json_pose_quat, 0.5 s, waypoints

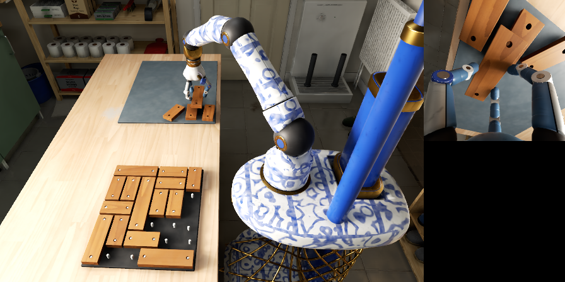R 377 -478 66, 0 -1 -100, 100 -5 0, 56, tips 0 -40 147, 29 18 146, -29 18 146. Base. Camera 273 640 822, 2 -73 -68, -100 -2 -1
{"arm": {"position": [0.377, -0.478, 0.066], "rotation": [0.005, 0.723, 0.691, -0.002], "gripper": 0.056, "thumb": [0.000, -0.040, 0.147], "index": [0.029, 0.018, 0.146], "middle": [-0.029, 0.018, 0.146]}, "base": [0.000, 0.000, 0.000]}

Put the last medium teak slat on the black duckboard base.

{"arm": {"position": [0.376, -0.350, 0.066], "rotation": [0.000, 0.720, 0.694, -0.002], "gripper": 0.042, "thumb": [0.000, -0.033, 0.145], "index": [0.028, 0.013, 0.145], "middle": [-0.029, 0.013, 0.145]}}
